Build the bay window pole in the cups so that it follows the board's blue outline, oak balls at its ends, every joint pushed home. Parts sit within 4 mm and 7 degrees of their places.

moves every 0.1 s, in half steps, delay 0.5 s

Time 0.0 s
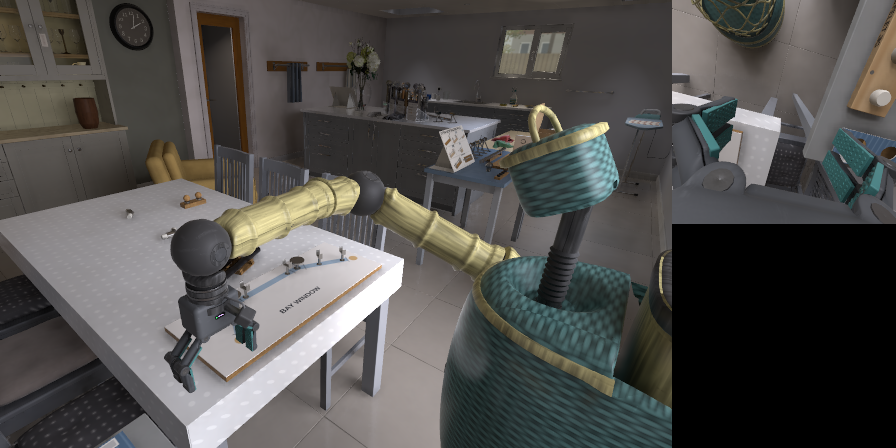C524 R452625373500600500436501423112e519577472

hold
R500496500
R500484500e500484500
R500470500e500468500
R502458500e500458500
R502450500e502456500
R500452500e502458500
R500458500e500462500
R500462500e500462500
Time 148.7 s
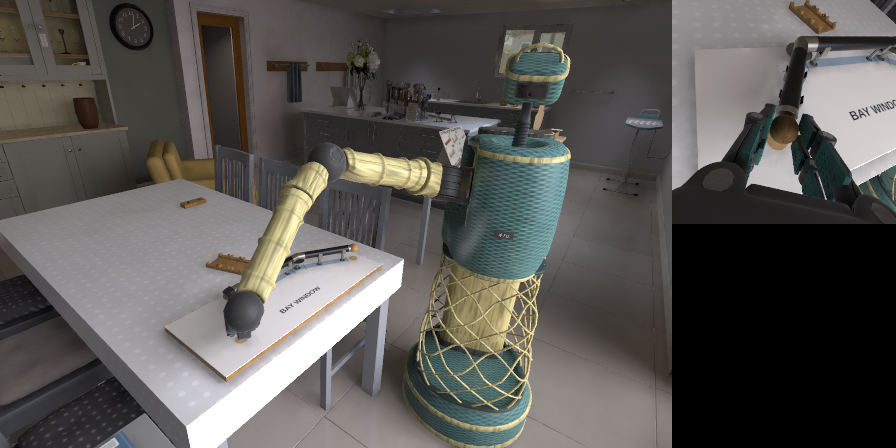C524 R438669452473571565593501537033e495567510

R507466482
R513438473
R516416468
R513412473
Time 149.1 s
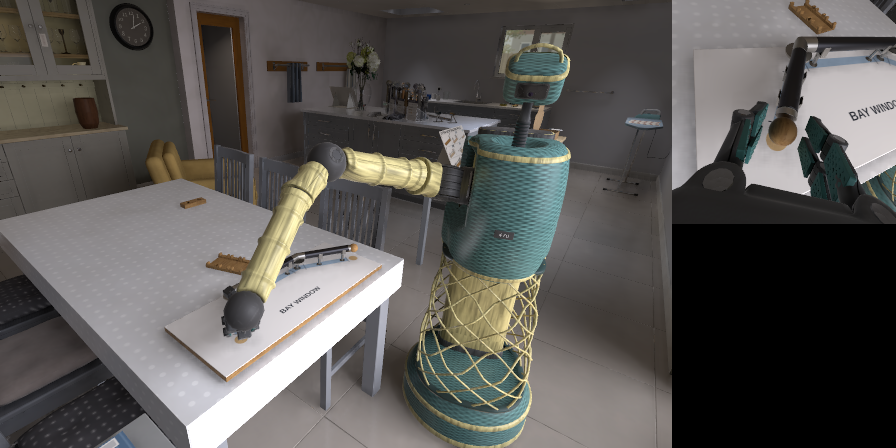C524 R438669452473571565593501537052e495567510

R509420482
R504438491
R504458497
R502474500
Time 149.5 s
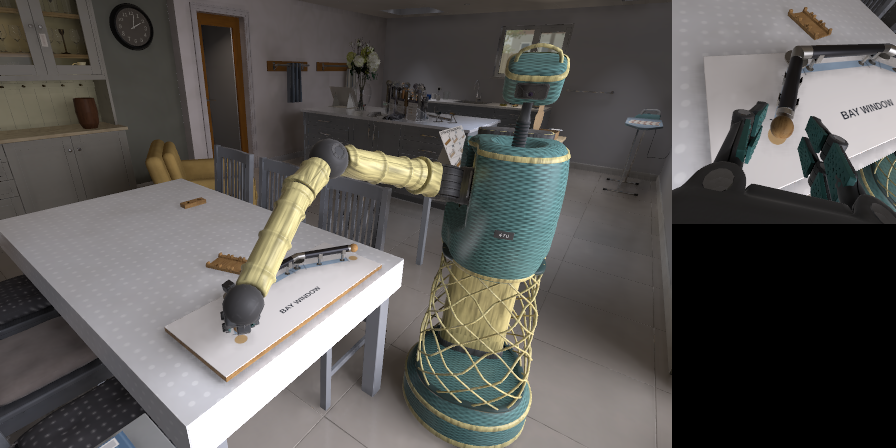C524 R440654446473571565593501537052e498562509

hold
hold
hold
hold
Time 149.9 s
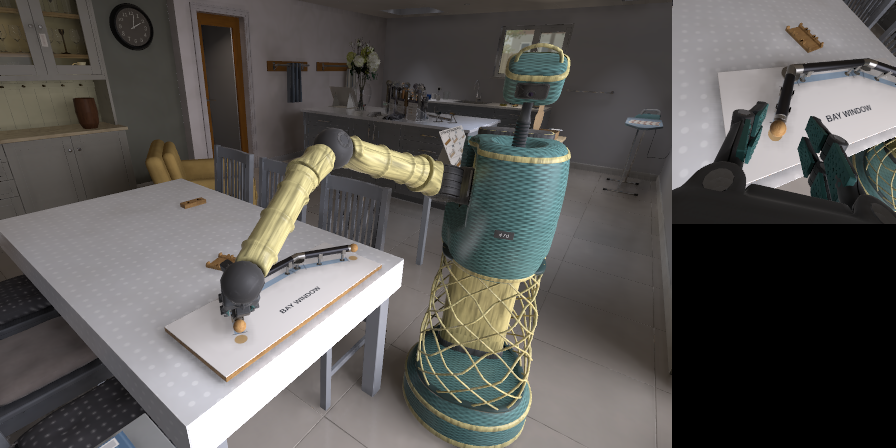C524 R441643444473571565593501537052e500556510

hold
hold
hold
hold
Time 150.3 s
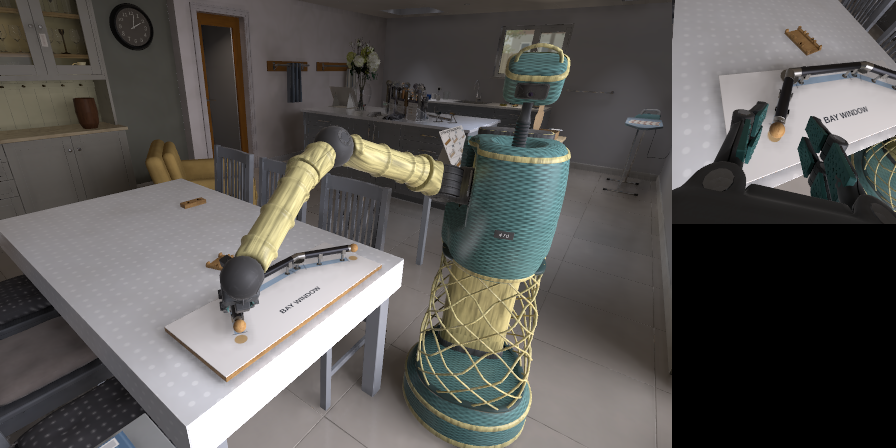C524 R441642444474571565593501537052e500556510

hold
hold
hold
hold
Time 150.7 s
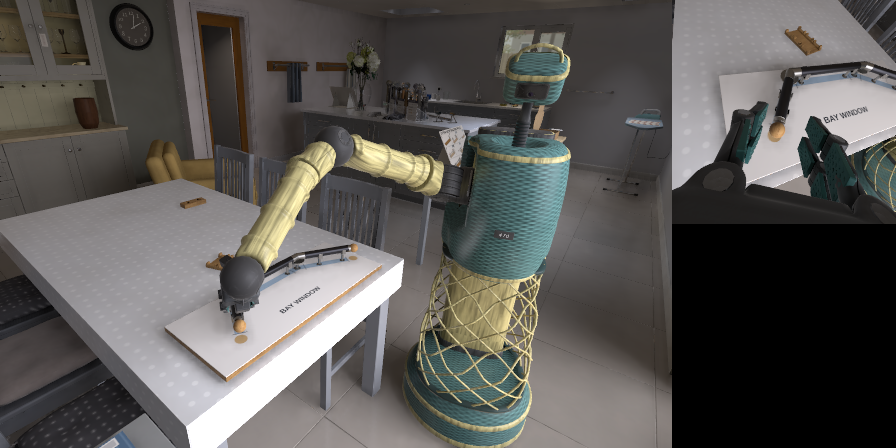C524 R441642444473571565593501537052e500556510

hold
hold
hold
hold
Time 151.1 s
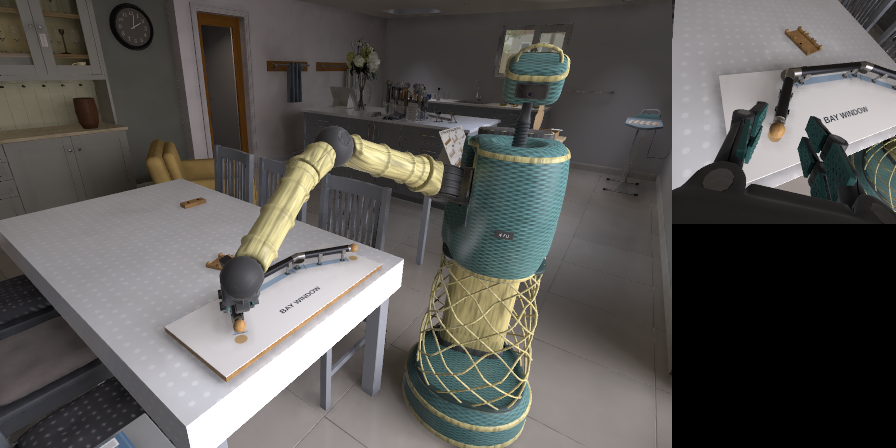C524 R441642444473571565593501537052e500556510

done
